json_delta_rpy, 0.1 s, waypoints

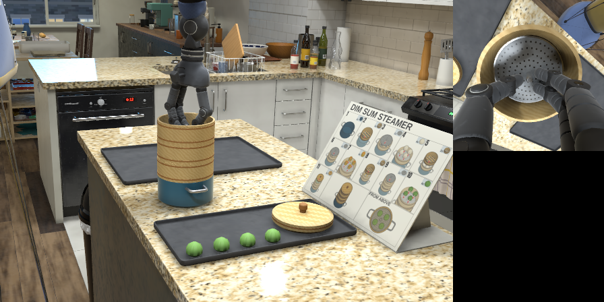R 672 -267 213, -5 1 -100, -70 71 4, 18, tips 0 -21 177, 15 20 178, -15 19 178. Base. Camera 501 -1705 583, 18 94 -29, 98 -18 3

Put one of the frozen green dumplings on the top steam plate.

{"arm": {"position": {"x": 0.6, "y": -4.2, "z": 32.3}, "thumb": {"thumb_x": 0.0, "thumb_y": -0.7, "thumb_z": -0.7}, "index": {"index_x": 0.0, "index_y": -0.3, "index_z": 0.4}, "middle": {"middle_x": 0.0, "middle_y": -1.1, "middle_z": -0.8}}}
